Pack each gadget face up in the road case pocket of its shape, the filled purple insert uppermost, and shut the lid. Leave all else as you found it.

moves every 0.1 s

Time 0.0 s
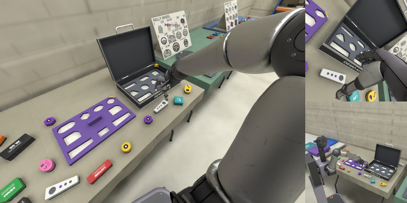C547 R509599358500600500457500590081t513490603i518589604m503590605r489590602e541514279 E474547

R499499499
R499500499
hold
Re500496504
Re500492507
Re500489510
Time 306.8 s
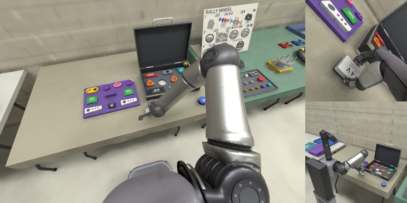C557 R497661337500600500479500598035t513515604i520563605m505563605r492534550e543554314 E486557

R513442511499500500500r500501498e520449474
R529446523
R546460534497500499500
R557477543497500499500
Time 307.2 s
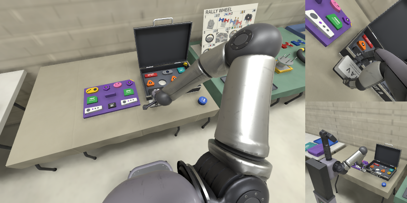C557 R505644343500600499479501598035t513515604i520563605m505563605r492535548e551539306 E486557

R563488548497500499500r500501499
R564494550497500499500
R566497551497500499500
R566498551497500499500
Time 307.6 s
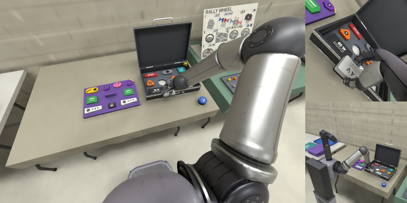C557 R525642359501600494479506598035t513515604i520563605m505563605r492536547e555536303 E486557

R566498550497500499500
R565500550497500498500
R564503549497500498500
R560513546497499498500
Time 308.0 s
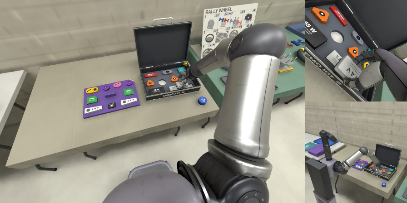C557 R547642375502600490479510597035t513515604i520563605m505563605r492536547e551541308 E486557

R553524540e502555524
R537531527
R521532514500500500500
R508522505
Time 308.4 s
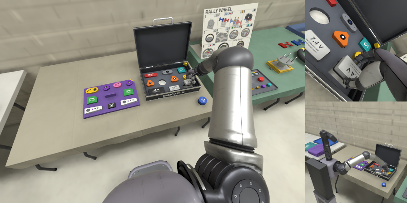C557 R561651386503599488478513597035t513515604i520563605m505563605r492536547e551558314 E486557

hold
R500503500
hold
hold
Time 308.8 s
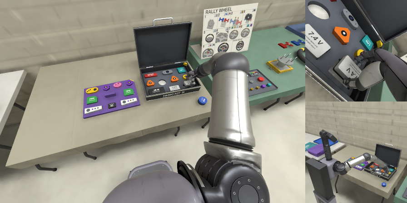C557 R562654386503599488478512597035t513515604i520563605m505563605r492536547e552561315 E486557

hold
R499503498501500499500
R499507498501500498500
R499510498
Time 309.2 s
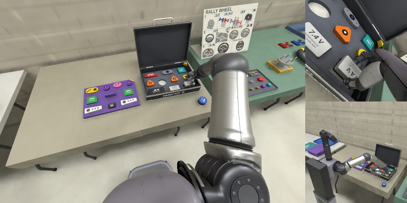C557 R562656386504599489478512597035t513515604i520563605m505563605r492536547e552561315 E486557

R499509498
R500508498
R500508498
hold
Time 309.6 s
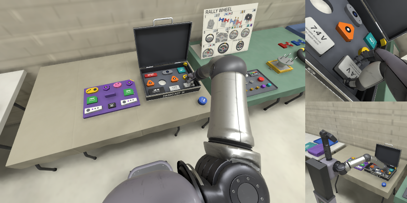C557 R562660386504599489478512597035t513515604i520563605m505563605r492536547e553564315 E486557

R499502499
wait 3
Rt501513498i500493499m500493498
Rt500505500i500498500m500498500
Rt500499500i500501500m500501500
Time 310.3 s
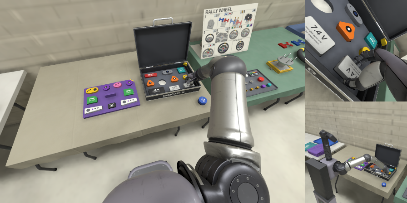C557 R562660386504599489478512597036t512514605i520563605m506563605r492536547e553564315 E486557

Rt500498500i500502500m500502500
Rt500497500i500504500m500504500
Rt500497500i500505500m500504500
Rt500497500
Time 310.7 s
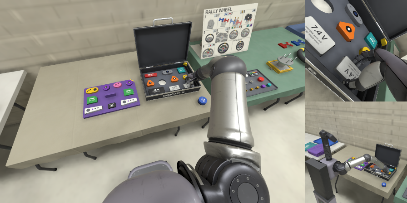C557 R562660386504599489478512597042t512511605i520565605m505566605r492536547e553564315 E486557

Ri500504500m500503500
Rt500499500i500503500
Ri500503500m500502500
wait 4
R500498499
R500489499
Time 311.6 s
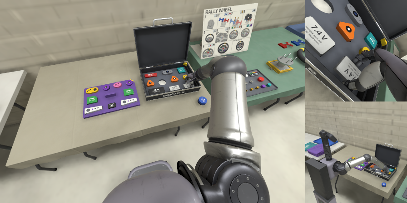C557 R562660386504599489478512597047t512510605i520570605m505569605r492536547e553564315 E486557

R500477498
R504462492501500500500i500499500m500499500
R510454482502500501500r500499503
R522462465504500501500r500499504
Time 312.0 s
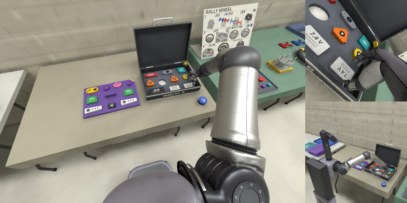C557 R564648383504599491478510597047t512510605i520569605m505569605r492535548e555555312 E486557

R532476450505500502500r500499504
R537490440505500502500r500499505
R537500438506499503500r500499505
R529515445505499503500
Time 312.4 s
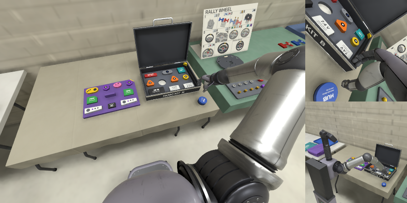C557 R575644367502600496479504598047t512510605i520569605m505569605r492534553e575545297 E486557

R521529456504499502500
R512535473
R506533487
R501522496
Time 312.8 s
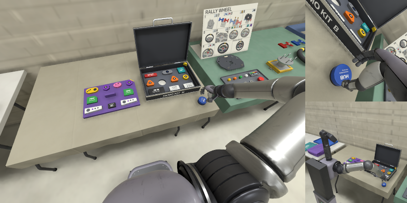C557 R580654357500600500478500597047t512510605i520569605m505568605r492534555e590554286 E486557

R500511499500500500500
hold
hold
hold
Rt500496500i500504500m500505500
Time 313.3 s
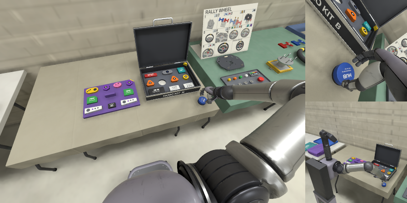C557 R581657356500600500478500597047t512510605i520569605m505568605r492534555e591557286 E486557

Rt500490500i500510500m500511500
hold
hold
hold
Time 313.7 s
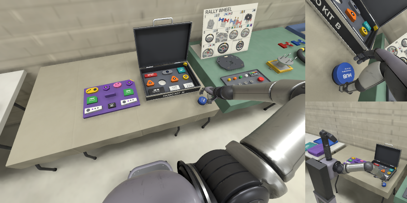C557 R581657356500600500478500597066t512500605i520579605m506579605r492534555e591557286 E486557

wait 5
R499500499
R500505499
R500511499
R500516499
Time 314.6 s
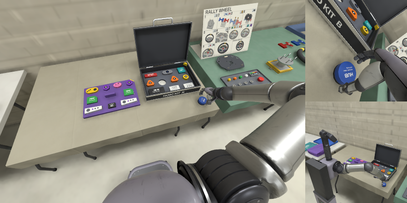C557 R581659356500600500478500597067t512500605i520579605m506579605r492534555e591558286 E486557

R499516500
R499512500
hold
hold
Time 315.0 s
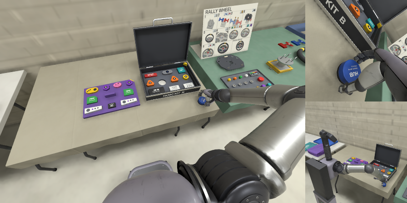C557 R581663356500600500478500597067t512500605i520579605m506579605r492534555e592562287 E486557

hold
hold
Rt500504500i500494500m500495500
hold
Rm500495500
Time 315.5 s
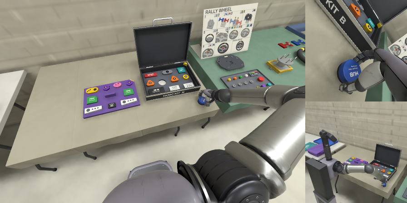C557 R581663356500600500478500597061t512502605i520575605m505576605r492534555e592562287 E486557

Rt500504500i500494500m500495500
Ri500495500m500495500
Rt500504500i500495500m500495500
Rt500504500i500495500m500495500
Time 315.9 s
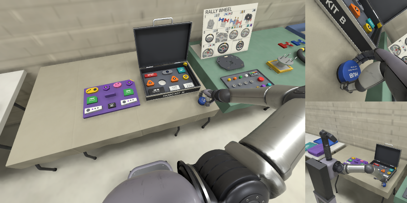C557 R581663356500600500478500597052t512505605i520570605m505570605r492534555e592562287 E486557

Rt500499500i500500501m500495500
Rt500503500i500499500m500499500
Rt501510500i500496500m500497499r500501498
Rt501518499i499492499m500494499r500500497
Rt501518498i499492499m500492498
Rt501518498i499490499m500491498r500500498
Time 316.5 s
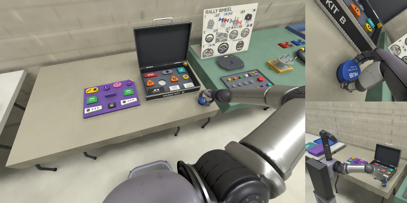C557 R581663356500600500478500597049t513507605i520568605m505569605r492534553e592562287 E486557

Rr500500498
Rr500500498
Rr500500498
hold
Rr500500498
R499493499
R499482499
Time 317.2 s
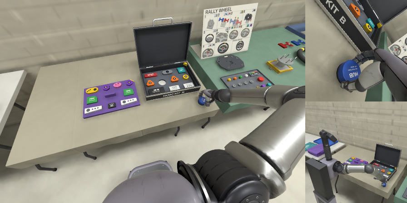C557 R581663356500600500478500597049t513507605i520568605m506568605r492534549e592562286 E486557

R496467501500499501500r500501499
R491451504500497500500
R480447512500493500500
R464455522500487500500e464462521
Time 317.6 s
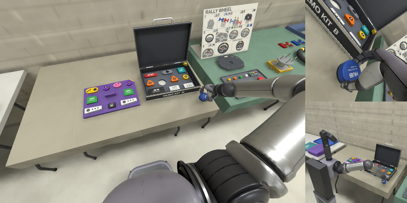C557 R579653357500600500476500597049t513507605i520568605m506568605r492535548e588551287 E486557

R450470531500481500500r500501499
R440484537500477500500
R436493538500475500500
R436497537500476500500
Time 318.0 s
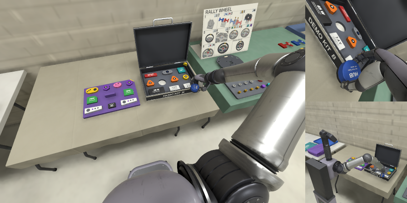C557 R562643369500600500453500588049t513507605i520568605m506568605r492536547e575546298 E486557

R443499532500479500500
R454500524500483500500
R469500516500488500500
R483499508
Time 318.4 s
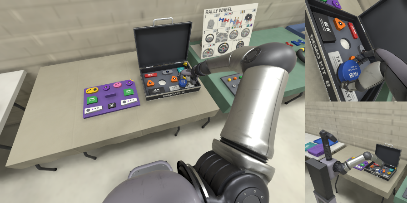C557 R547643377500600500437501577049t513507605i520568605m506568605r492536547e564550307 E486557

hold
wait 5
R500498499
hold
R500498499
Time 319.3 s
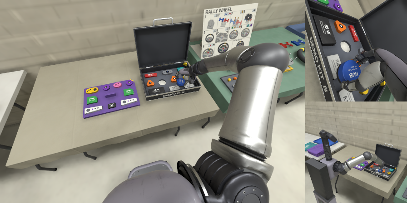C557 R544643379500600500434500575049t513507605i520568605m506568605r492536547e563550307 E486557

hold
hold
B503503500
B512511502
B524522503
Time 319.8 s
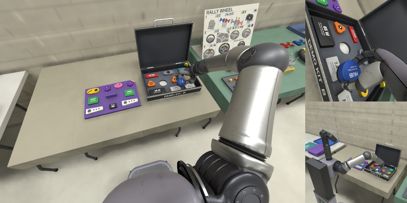C557 R543642379500600500434500575049t513507605i520568605m506568605r492536547e562550308 E486557

B533531505
B536535505
B534533505
B527526504
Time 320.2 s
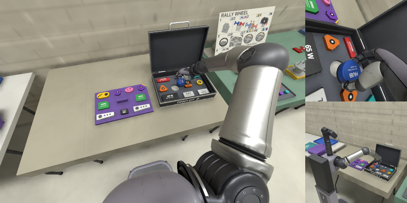C557 R545643379501600500434501575049t513507605i520568605m506568605r492536547e566550305 E486557

B516515502
hold
hold
hold
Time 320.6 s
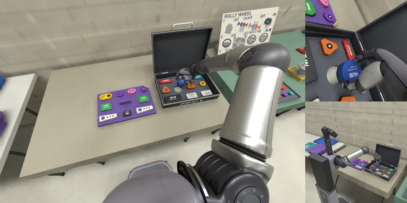C557 R544643379500600500434500575049t513507605i520568605m506568605r492536547e562550307 E486557

hold
Rt500517498
hold
hold
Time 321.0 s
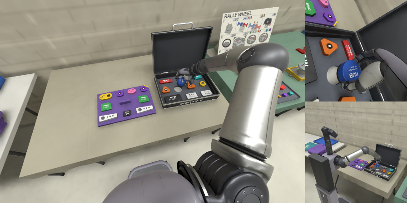C557 R544643379500600500434500575049t512507605i520568605m506568605r492536547e563550307 E486557

hold
R498509500
R496520502500500501500
R496533502
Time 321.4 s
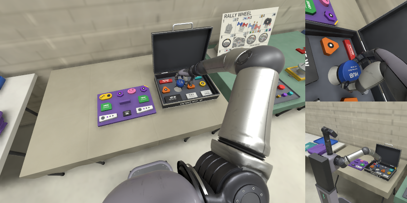C557 R544647379500600500434500575049t512507604i520568606m506568605r492536547e563552308 E486557

R497538502
R498533501
R498524500
R499517500
